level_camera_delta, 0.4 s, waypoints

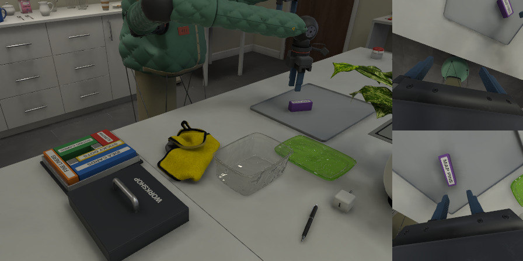R 374 455 1142, -1 100 0, 17 0 -98, 42. L 384 267 1444, 0 100 0, -68 0 -73, 110. Base. Camera 573, 0 50 87, 100 0 0

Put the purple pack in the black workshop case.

R544518523500499499500 L500500500 B500500500
